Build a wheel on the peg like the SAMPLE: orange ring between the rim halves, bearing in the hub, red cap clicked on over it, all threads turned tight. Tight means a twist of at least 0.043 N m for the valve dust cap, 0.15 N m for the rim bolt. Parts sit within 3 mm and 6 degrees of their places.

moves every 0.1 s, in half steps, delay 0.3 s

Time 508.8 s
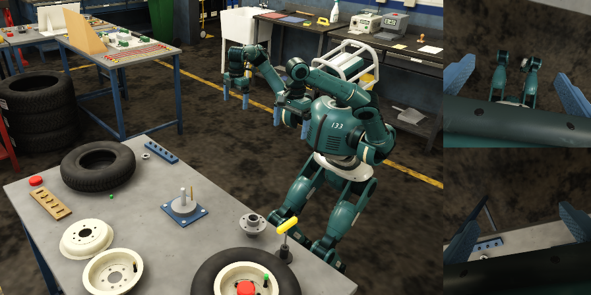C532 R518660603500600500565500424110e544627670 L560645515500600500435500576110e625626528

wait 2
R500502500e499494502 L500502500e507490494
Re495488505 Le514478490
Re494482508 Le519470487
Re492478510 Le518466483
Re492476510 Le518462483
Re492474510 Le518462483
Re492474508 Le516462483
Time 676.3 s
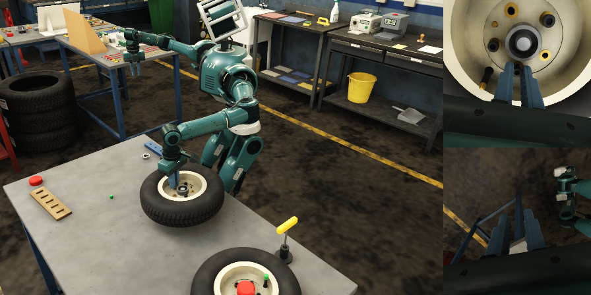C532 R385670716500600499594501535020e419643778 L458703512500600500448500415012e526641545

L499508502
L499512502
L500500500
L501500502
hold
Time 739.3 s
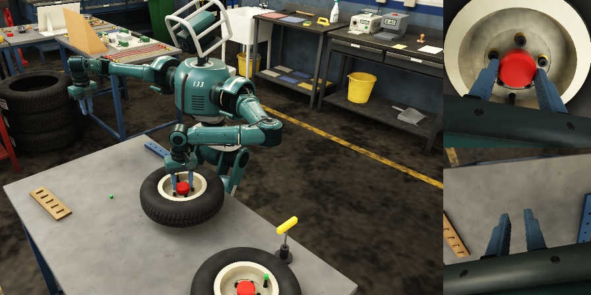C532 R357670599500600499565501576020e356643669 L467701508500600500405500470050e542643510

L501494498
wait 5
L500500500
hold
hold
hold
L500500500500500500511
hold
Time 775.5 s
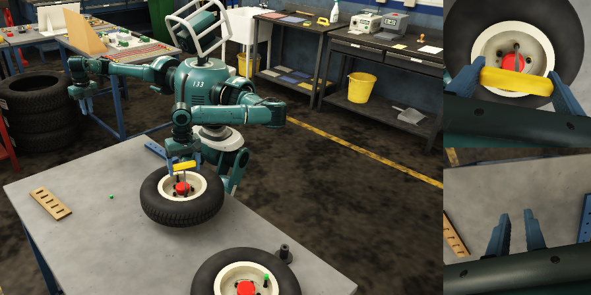C532 R357670599500600499565500576020e356643669 L470677499500600499405500467084e544627513

L500500500500556500500
L498500501500556500500
L498500501500556500500e498496501
L500500500500554500500
L500500500500496500500
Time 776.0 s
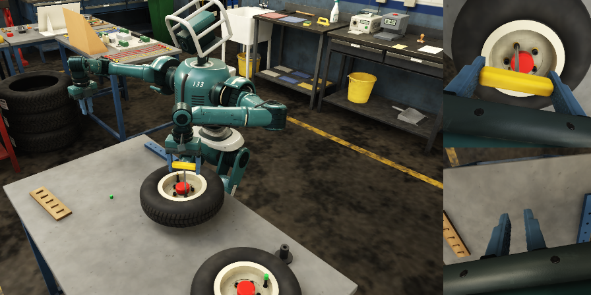C532 R357670599500600499565501576020e356643669 L470677499499600499402499522084e545629513

hold
hold
hold
hold
L500498500500514500500
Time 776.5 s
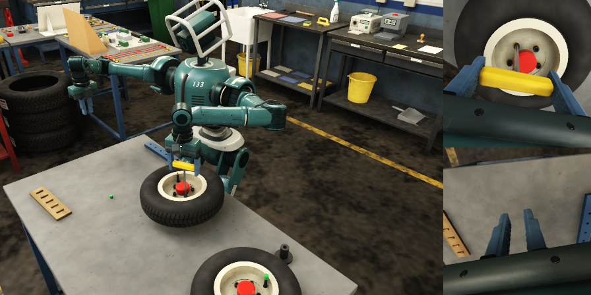C532 R357670599500600499565500576020e356643669 L470677499499600499406499535084e544629512

L500498500499530498500
L500500500499536498500
L500500500499534498500
L502500499499524498500
hold
hold
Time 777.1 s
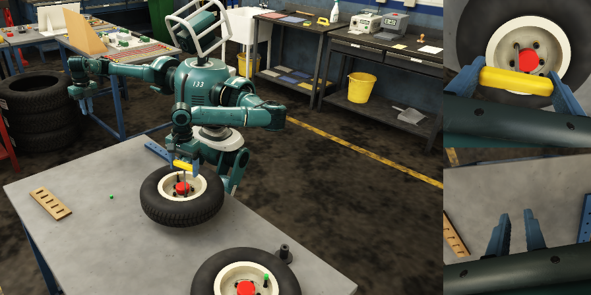C532 R357670599500600499565500576020e356643669 L470677499499600500415500553084e544630512

L502500499500494500500
L502500499499484498500
L500500500499480498500
L500498500499482498500
L502484499
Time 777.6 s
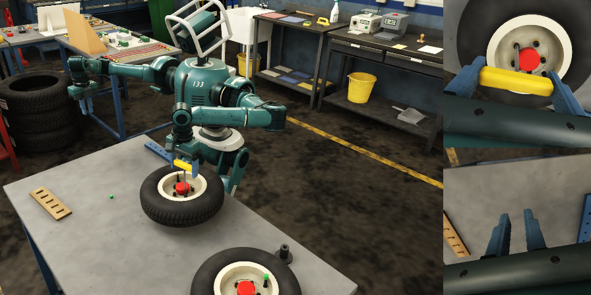C532 R357670599500600499565500576020e356643669 L470677499499600500417499556084e544630512

L502468501500494500500
L501458504500482500500
L498456507500462500500
L496464509500430500500e495476505
L498474515500404500500e500478506
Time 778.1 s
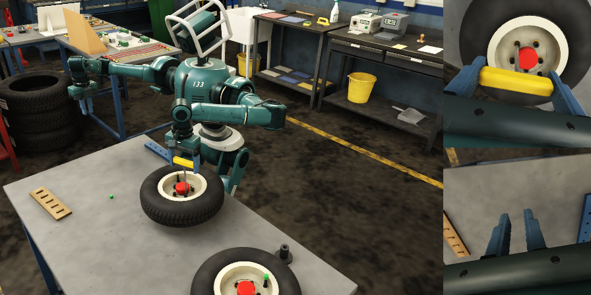C532 R357670599500600499565501576020e356643669 L470672499500600500411500545084e544629512

L500482516500390500500e502482506
L500490516502386501500e502484506
L498494517501384502500e502486506
L498496517500384500500e502488506
L498500517500384500500e502486506
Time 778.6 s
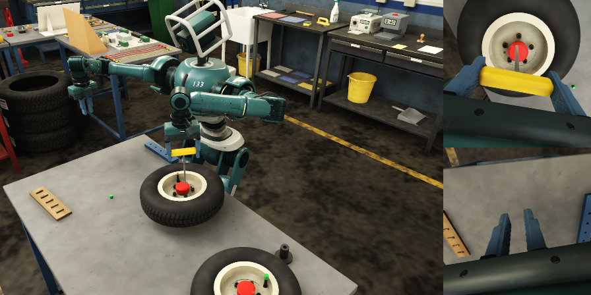C532 R357670599500600499565500576020e356643669 L470665503500600499405500468084e543623514

L498500517501384502500e502486506
L498502517502384499500e503488505
L498504517502384499500e502488506
L498504517500384500500e502486506
L498504517500384500500e502484508
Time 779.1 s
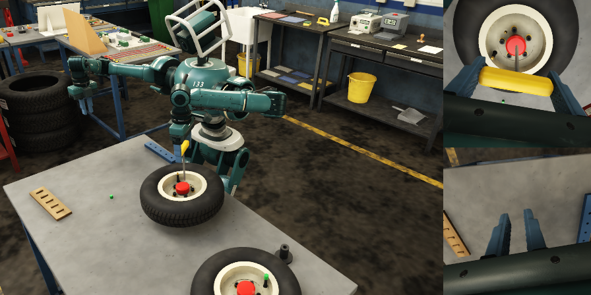C532 R357670599500600499565501576020e356643669 L469664507500600500486500401084e544620515

L498506517500384500500
L500508516502384499500
L498510517502384499500
L500512516499386498500e500482508
L500516516499394498500e498480509
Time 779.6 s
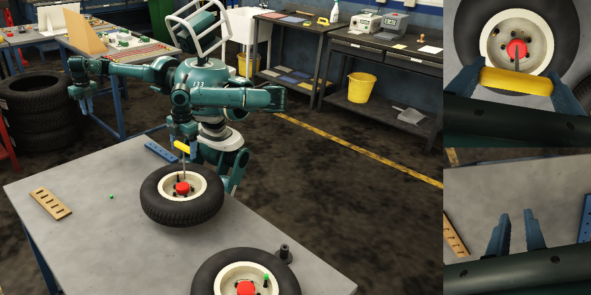C532 R357670599500600499565500576020e356644669 L469666512500600500581500441084e544616517

L500518515500406500500e500488506
L499522511502434499500e499496502
L500522506502460499500
L501512502500482500500
L500504500
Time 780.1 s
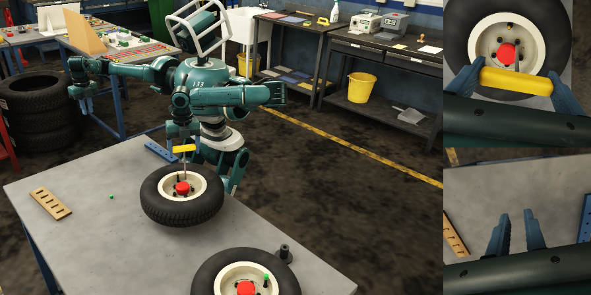C532 R357670599500600499565500576020e356643669 L469670516500600500594500533084e544613519

hold
L500500500500500500500
hold
L500504500
L500510500500502500500
L500514500
L500514500500510500500
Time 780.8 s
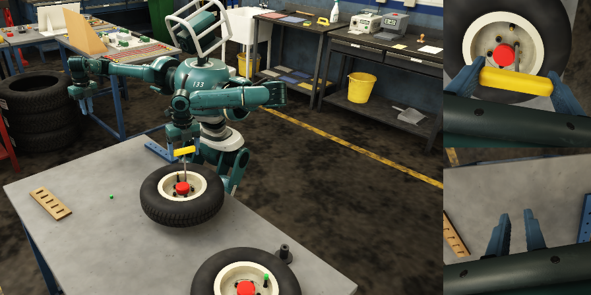C532 R357670599500600499565501576020e356644669 L469673517500600501590500545084e544613519

L500510500500548500500
L500504500500588500500
L500502500500604500500e500512494
L502502499500608500500
L502502499500610500500
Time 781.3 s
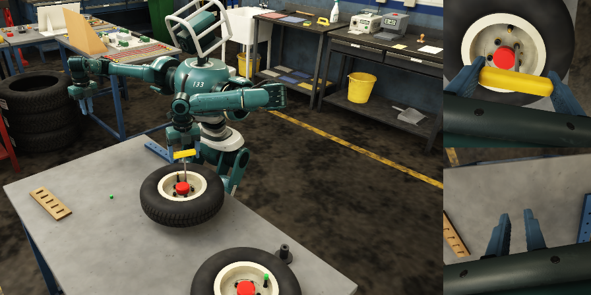C532 R357670599500600499565501576020e356644669 L469676517500600501596500529084e544615518

L501502498502608499500e500514494
L499502498502608499500
L500500500500608500500
L500500500500610500500e501510496
L500500500500608500500
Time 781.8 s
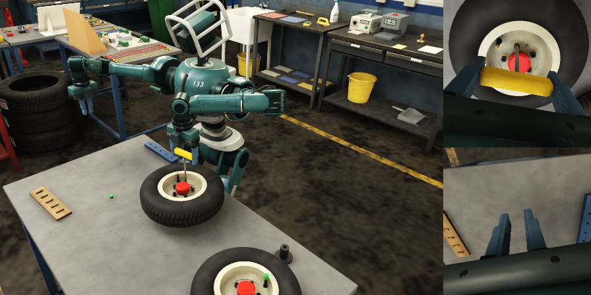C532 R357670599500600499565501576020e356643669 L469676517501600501575500434084e544618516

L500500500500608500500
L499500498502608499500e501508498
L499500498502610499500
L500500500500608500500
L500500500500608500500
